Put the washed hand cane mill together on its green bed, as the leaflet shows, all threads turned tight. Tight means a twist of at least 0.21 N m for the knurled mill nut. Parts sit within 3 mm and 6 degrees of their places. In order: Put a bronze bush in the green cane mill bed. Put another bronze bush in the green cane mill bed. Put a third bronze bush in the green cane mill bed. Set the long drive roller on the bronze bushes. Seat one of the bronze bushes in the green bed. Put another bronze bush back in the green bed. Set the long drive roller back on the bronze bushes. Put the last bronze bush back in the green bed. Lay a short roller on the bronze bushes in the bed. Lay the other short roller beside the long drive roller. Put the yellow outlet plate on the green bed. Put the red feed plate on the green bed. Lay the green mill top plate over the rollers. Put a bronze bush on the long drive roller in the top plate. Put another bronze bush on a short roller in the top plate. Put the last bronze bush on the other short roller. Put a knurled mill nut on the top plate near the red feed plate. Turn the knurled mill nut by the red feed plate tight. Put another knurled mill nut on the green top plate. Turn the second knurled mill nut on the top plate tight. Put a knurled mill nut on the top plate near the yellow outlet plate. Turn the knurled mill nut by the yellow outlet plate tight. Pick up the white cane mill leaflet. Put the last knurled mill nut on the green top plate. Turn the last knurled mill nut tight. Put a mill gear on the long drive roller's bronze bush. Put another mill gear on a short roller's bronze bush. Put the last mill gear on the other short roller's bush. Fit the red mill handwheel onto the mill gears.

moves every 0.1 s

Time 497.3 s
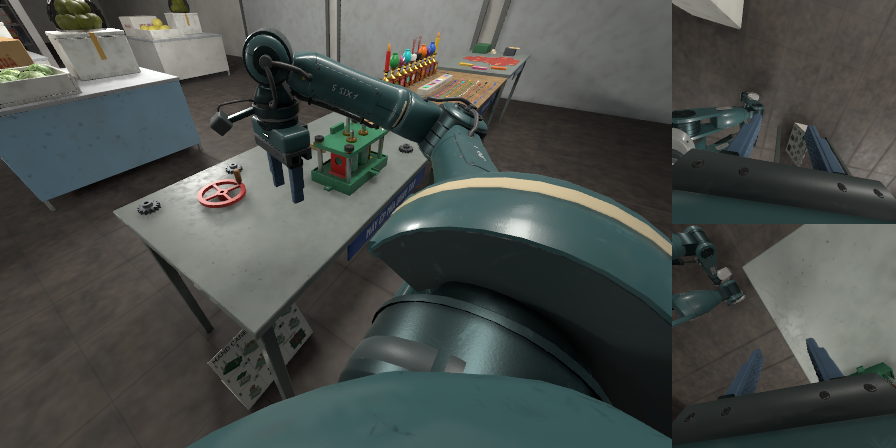C541 R477569352499600500438500579060e547543352 L390560189499600500417500556060e412538125 E446541

B497515500
B497513500
B498512500
B498509500
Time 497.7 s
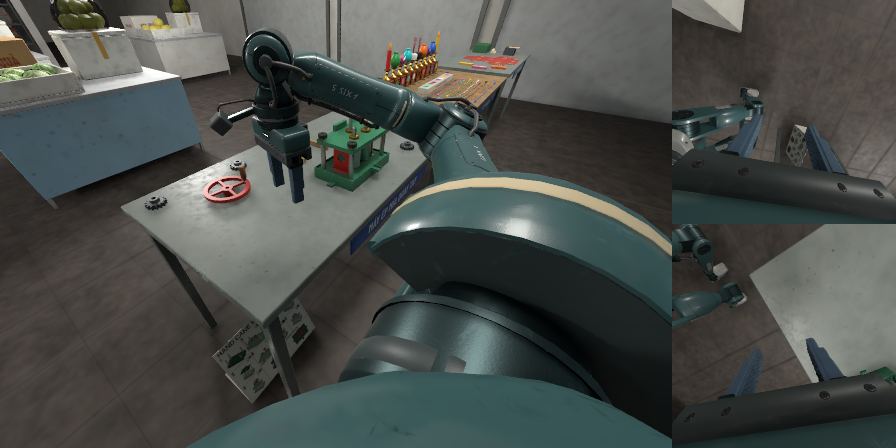C541 R477570351499600500438500579060e547543352 L390560189499600500417500556060e412538125 E446541

B499507500
B499504500
hold
B501501500
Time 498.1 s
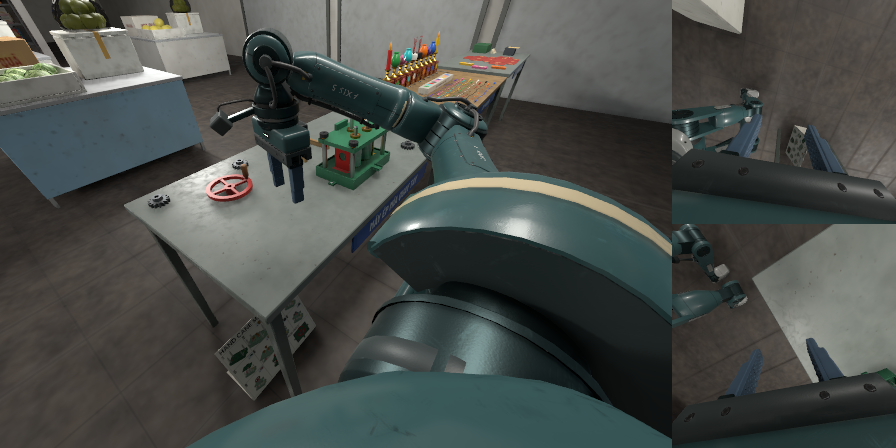C541 R477570352499600500438500579060e547543352 L390560189499600500417500556060e412538125 E446541

B503502501
B506503502
B509505503
B513506504
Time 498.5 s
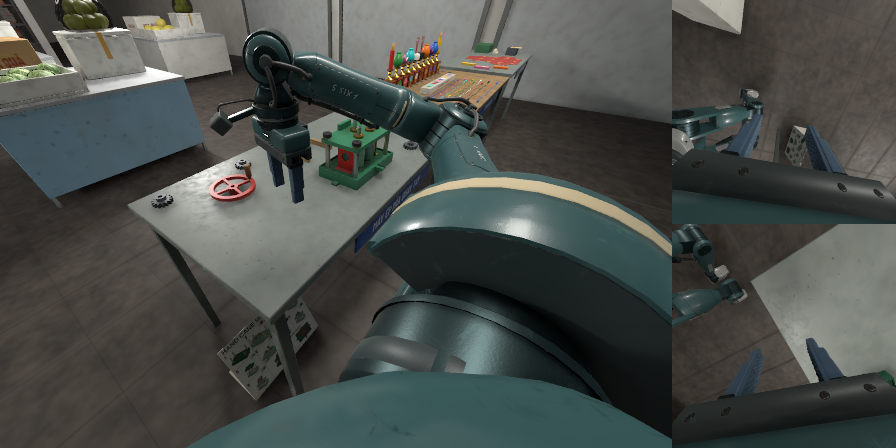C541 R477570351499600500438500579060e547543352 L390560189499600500417499556060e412538125 E446541

B516508504
B519509505
B522511506
B525513508
